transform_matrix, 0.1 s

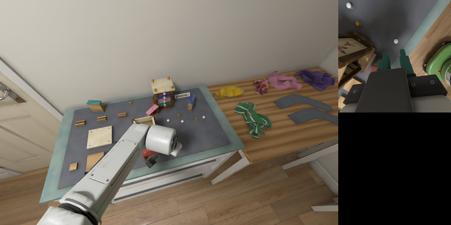R 734 105 116, 23 -21 -95, -73 -68 -3, 26. Base. Camera 514 176 681, 58 -15 -80, -26 -97 0
matrix: 0.644 -0.728 0.234 0.734 -0.697 -0.685 -0.212 0.105 0.315 -0.027 -0.949 0.116; gripper: 0.026
base: 0.000 0.000 0.000

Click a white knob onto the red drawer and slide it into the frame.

matrix: 0.525 -0.832 0.177 0.747 -0.794 -0.554 -0.251 0.087 0.307 -0.009 -0.952 0.078
